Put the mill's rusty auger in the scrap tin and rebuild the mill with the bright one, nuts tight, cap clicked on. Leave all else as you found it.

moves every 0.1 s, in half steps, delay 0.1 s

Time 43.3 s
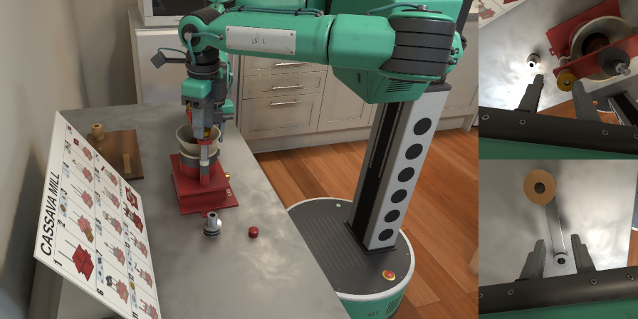C533 R487658514500600500596500529036e488577603 L482607439501600500533500594041e566543402

L480508475e491502505
L503508468
L524508467
L542508478
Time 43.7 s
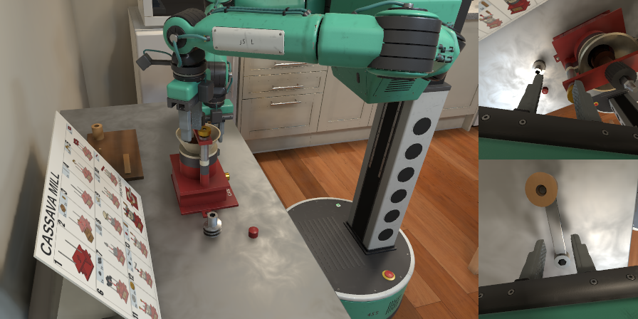C533 R487658515500600499596500529036e488577604 L479607434501600501533499594042e568543400

L548508493
L539508513
L523508528
L497508538
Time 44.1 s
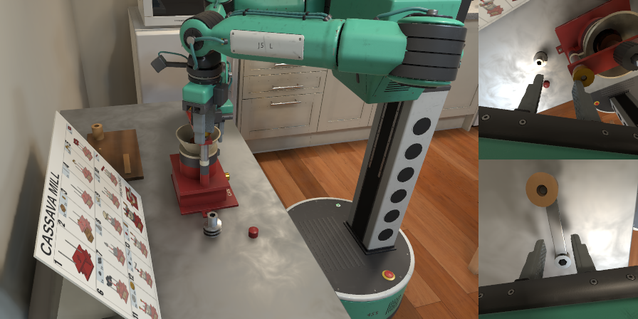C533 R487658515500600500596500529036e488577604 L486607433500600501532500595041e573544397

L476508539e461492525
L458508525
L453508505
L462508486
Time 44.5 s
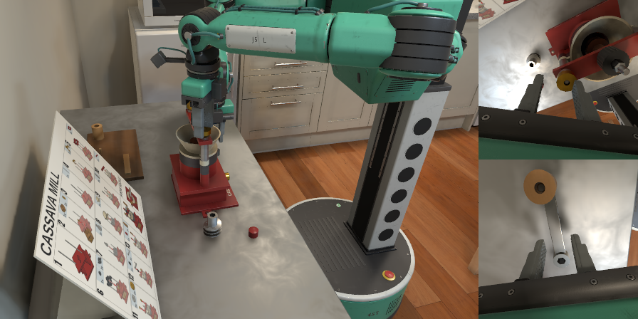C533 R487658515500600500596500529036e488577603 L482607439501600500533499594041e566542402

L480508472
L504508466
L524508467
L540508479
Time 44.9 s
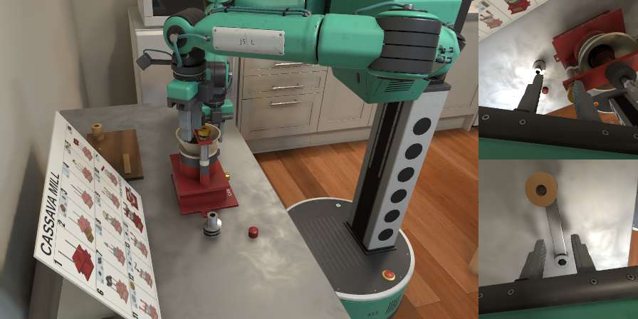C533 R487658515500600499596500529036e488577604 L479607434501600501533499594042e568544400

L548508493e532498481
L539508513
L526508528
L501508537
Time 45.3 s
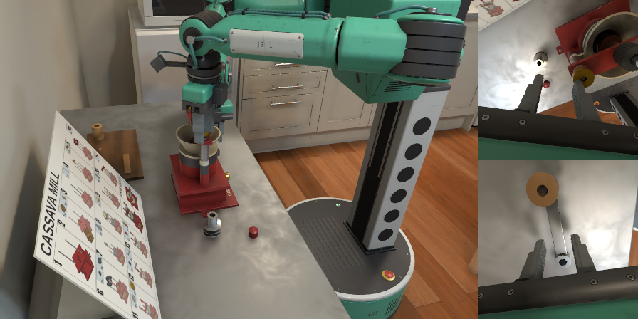C533 R487658515500600500596500529036e488577603 L487606434499600501532500595041e574543397

L477508537
L459508524
L452508507
L464508487
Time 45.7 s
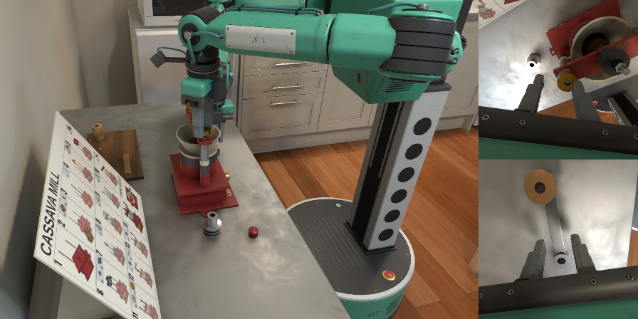C533 R487658514500600500596500529036e488577603 L482606439501600500533500594041e566543402

L478508474
L503508468e512502492
L524508467
L542508478
